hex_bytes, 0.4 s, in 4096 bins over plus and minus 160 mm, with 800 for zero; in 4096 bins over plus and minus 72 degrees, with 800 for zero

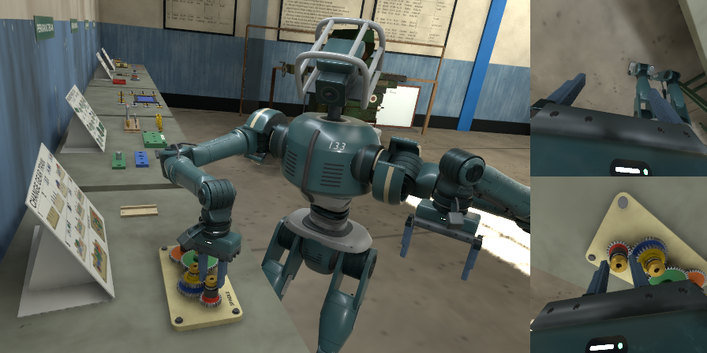R -69 523 727, 0 100 0, -92 0 40, 35. L 391 399 676, 1 100 1, -83 0 56, 110. Base. Camera 607, 3 34 94, 100 -10 0

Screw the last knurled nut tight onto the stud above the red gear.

7FE7FB8047FB7FE27DAE4800800800800800800000800800800
